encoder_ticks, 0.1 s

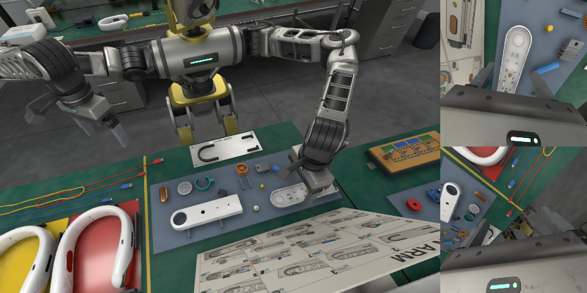R joints 149 71 -121 119 -62 103 -95, 322 -307 953, 0 0 -100, -63 -78 0, 110. L joints 104 26 -110 72 106 -82 -48, 544 160 807, 0 0 -100, -100 1 0, 77. Torso joints 240. Base. Camera 754 -96 1325, -62 13 -77, 27 96 -6
3739,2851,670,3403,1341,3223,971,110,3229,2347,802,2865,3252,1120,1498,77,240,0,0,2048

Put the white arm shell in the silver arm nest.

3739,2851,670,3403,1341,3222,971,110,3230,2348,802,2866,3252,1120,1499,77,240,0,0,2048
